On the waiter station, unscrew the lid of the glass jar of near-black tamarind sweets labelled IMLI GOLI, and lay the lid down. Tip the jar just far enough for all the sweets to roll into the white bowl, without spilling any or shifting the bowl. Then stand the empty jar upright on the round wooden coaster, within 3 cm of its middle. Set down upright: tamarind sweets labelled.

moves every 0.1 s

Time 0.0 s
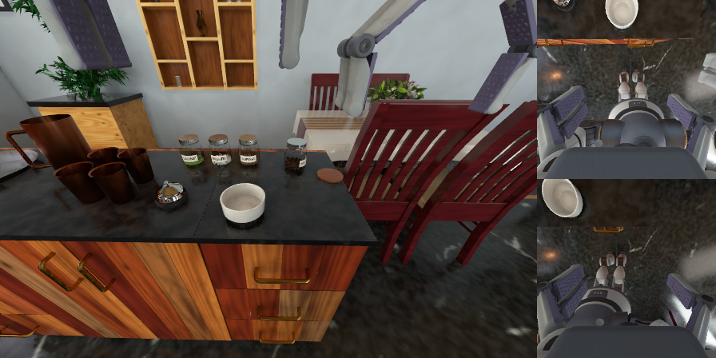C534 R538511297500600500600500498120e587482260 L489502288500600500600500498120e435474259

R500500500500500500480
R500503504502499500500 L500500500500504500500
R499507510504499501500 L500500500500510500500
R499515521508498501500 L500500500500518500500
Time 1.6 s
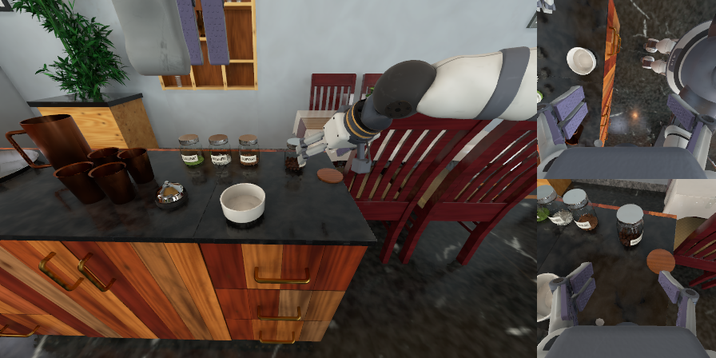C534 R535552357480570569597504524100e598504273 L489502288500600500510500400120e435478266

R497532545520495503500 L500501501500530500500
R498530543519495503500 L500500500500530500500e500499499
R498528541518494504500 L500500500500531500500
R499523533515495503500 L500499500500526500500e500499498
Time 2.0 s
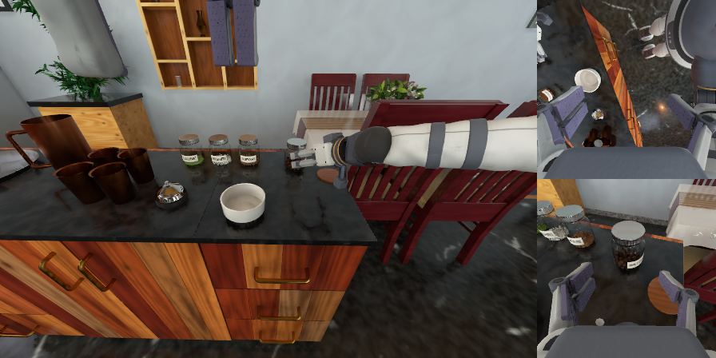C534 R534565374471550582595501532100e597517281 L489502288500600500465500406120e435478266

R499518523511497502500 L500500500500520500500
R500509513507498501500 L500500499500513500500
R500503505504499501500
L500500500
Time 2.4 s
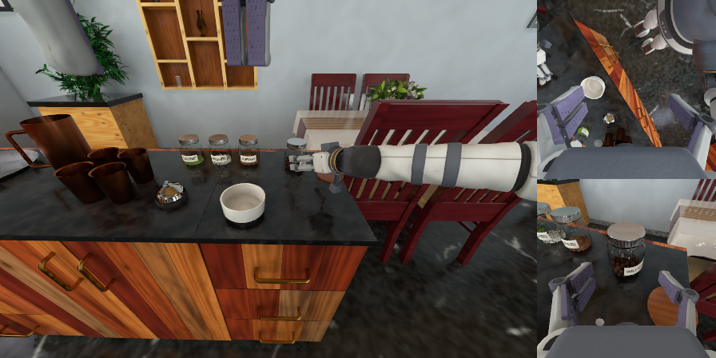C534 R533568379469543585594500535100e597526284 L489502288500600500451500413120e435478266

hold
hold
R498502505
R495505512
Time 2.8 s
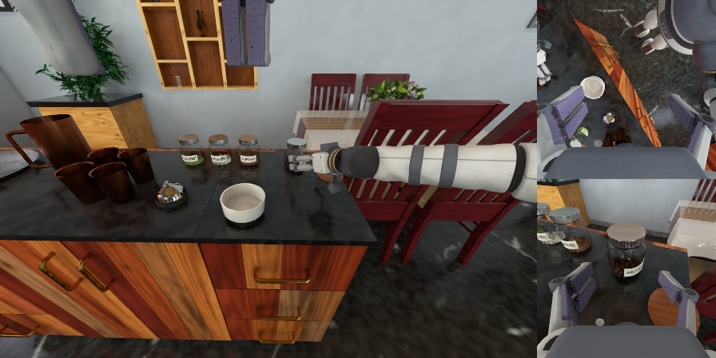C534 R533568380469542585594500535100e597527284 L489502288500600500451500413120e435478266

R491509522500501500500
R488512531
R488513533
R489511529
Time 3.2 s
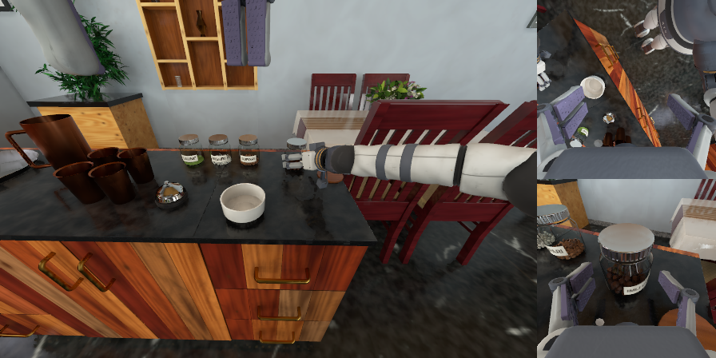C534 R528574393469543585594500534100e586530291 L489502288500600500452500413120e435478266

R492508522
R495505515
R498503508
R499501503
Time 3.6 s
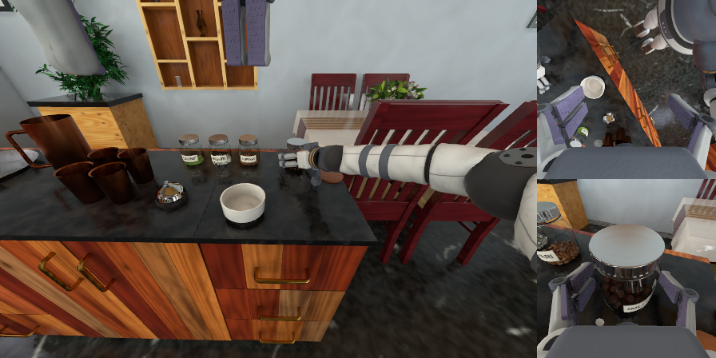C534 R526576398469542585594500534100e577532294 L489502288500600500452500412120e435478266

hold
R500500500500500500460
hold
hold
hold
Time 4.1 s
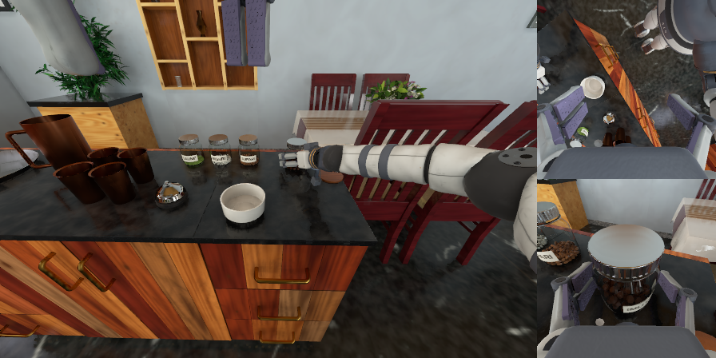C534 R526576398469542585594500534097e577532294 L489502288500600500452500412120e435478266

hold
hold
hold
hold
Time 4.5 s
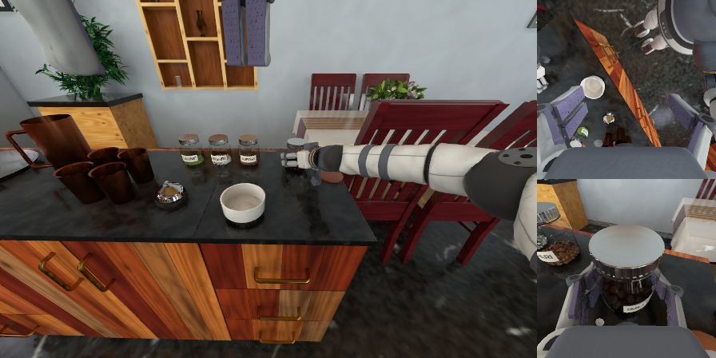C534 R526576398469542585594500534077e577532294 L489502288500600500452500412120e435478266

R500496497499500499500 L500503506501502499489
R501492492497500498500 L500507514502504498477
R501487486495498496500 L499512525504508496500
R498485481495495494500 L499517535505511494466
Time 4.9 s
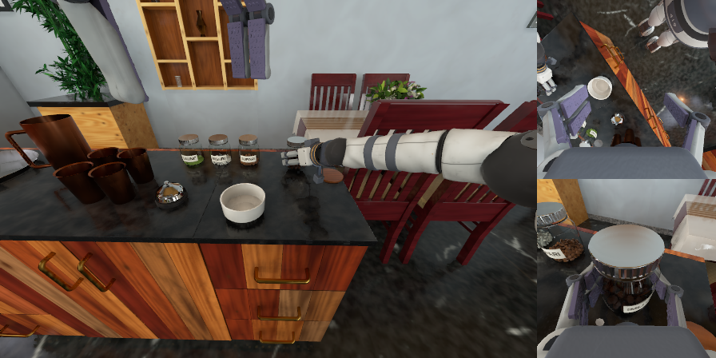C534 R526573395470546583594499535077e578525293 L488504294503600503446504416112e433480268

R492487478498492492500 L500521542506514492500
R485492477501489490500 L500522546507515492490
R481495478503487489500 L499522546508515492500
R478495477504486488500 L499523547509514492500
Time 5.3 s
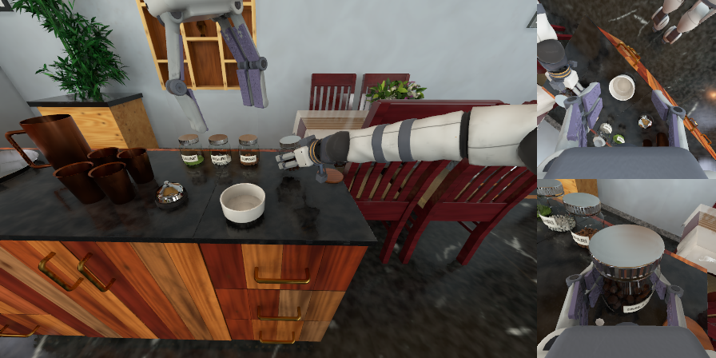C534 R520569385464551578585483550077e580516290 L488515315517598510429519432080e428488275

R477495477505485488500 L499523547509514492500
R478495478505485488500 L500522547510514493500
R478496477505485489500 L499523547511514493500e492524516
R478496477505485489500 L499522547511514494500e495525516
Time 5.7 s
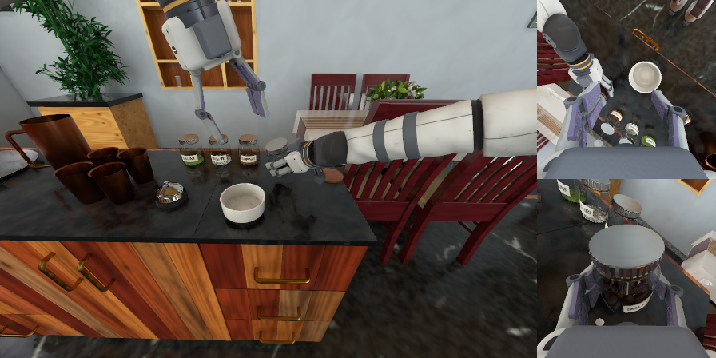C534 R511567375456552574569466564076e579511288 L488524334530594517420534451080e425497282

R479496478505485489500 L499523548511514494500e497525516
R481495481504487490500 L500522547512513494500e500523514
R486500484502490492500 L501526542511512495500
R490496491502493495500 L504523537510512495500
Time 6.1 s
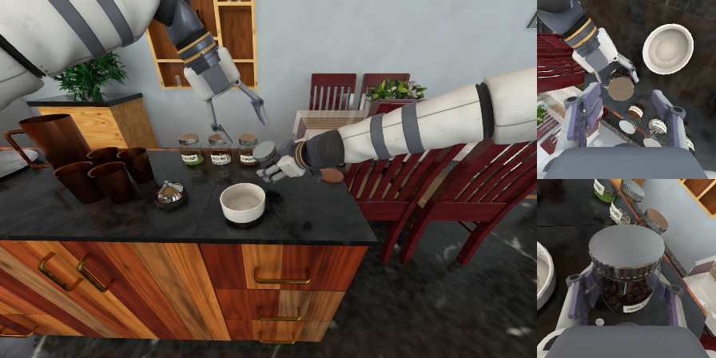C534 R504566368451554569552454572076e576505286 L488534352541588523415546473080e426507288

R495498495501496497500 L508525528508510497500
L510526519506508500500
L510520511505505501500
L507513505503503500500
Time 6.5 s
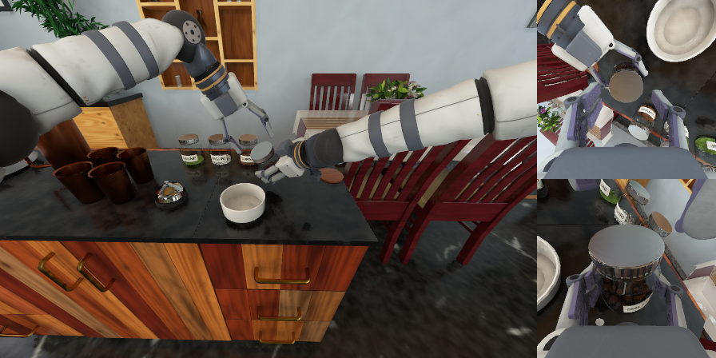C534 R503566367451555568549453573076e575504286 L492543360544586525414548486081e429513292

L504507502
hold
hold
hold
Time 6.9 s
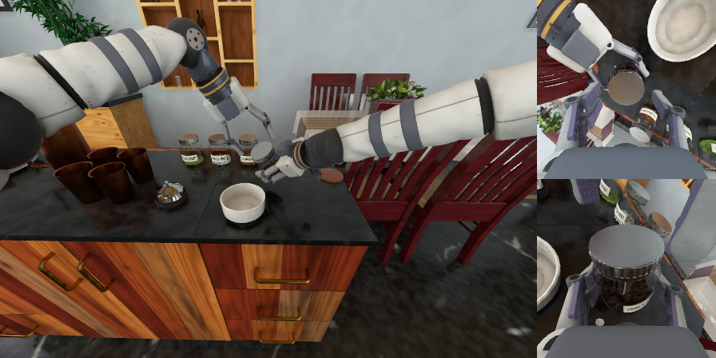C534 R503566367451554568549453573077e575504286 L492545360544586525414549487081e429514293

L503506502501500500500
L507512504
L509516504
L508515504
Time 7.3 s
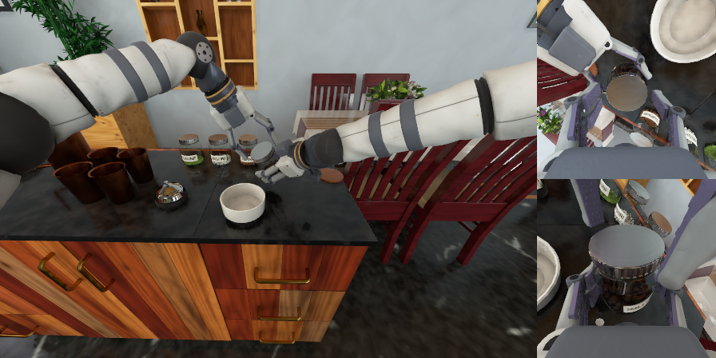C534 R503566367451554568549453573077e575504286 L495550362544586526413549487080e431516293

L504509502
L501503501
hold
L500500500500500500470
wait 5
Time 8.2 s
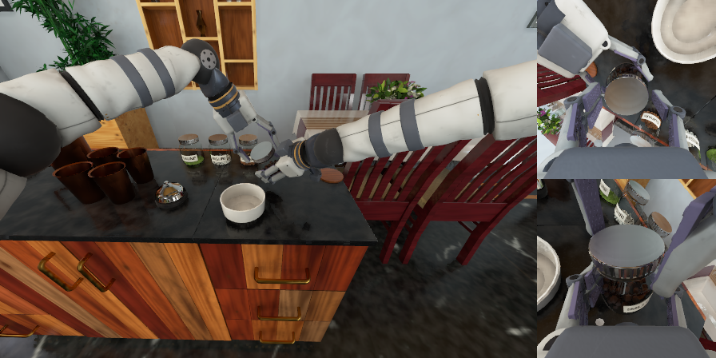C534 R503566367451554568549453573077e575504286 L496551362544586526414549487080e431517294

hold
hold
hold
hold
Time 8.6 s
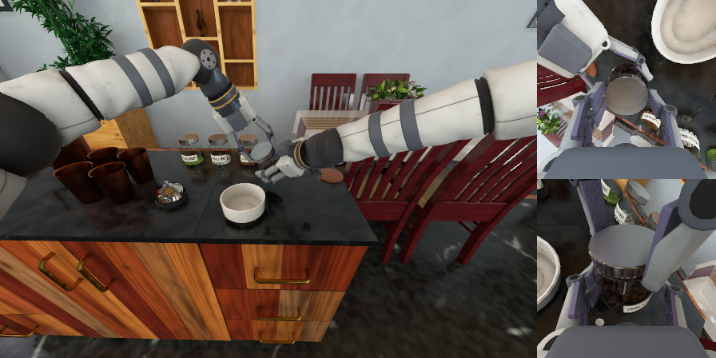C534 R503566367451555568549453573076e575504286 L496551362544586526413548487067e431517294

L500500500500498499500
L500500500495490497500
L500500500489479493500e500501500
L500499501482464489500
